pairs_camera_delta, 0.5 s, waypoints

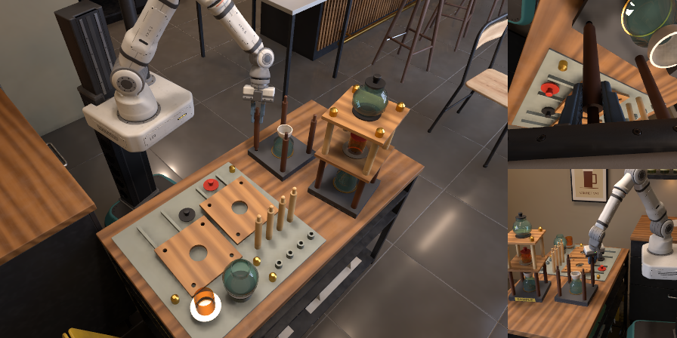R 12 -185 1385, -7 92 39, 99 11 -8, 21. Camera 1082, 2 -68 -73

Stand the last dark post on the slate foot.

position x=+0 y=+14 z=+15 rotation rx=+0.8 ry=+0.3 rz=+0.0 grip=-21
